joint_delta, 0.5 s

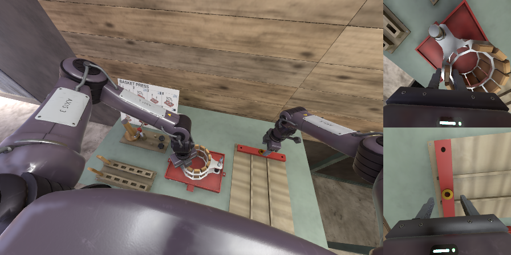R joints 76 29 -115 51 -57 9 27, 576 -294 85, 0 0 -100, -100 0 0, 66. L joints 89 30 -125 112 -55 -13 33, 352 111 134, -1 -3 -100, 71 -71 1, 30. Torso joints 855. Base. Camera 127 18 790, 56 15 -82, 26 -97 0

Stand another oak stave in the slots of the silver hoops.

R500500500501500499500500 L555537531562447533534500 B500500500
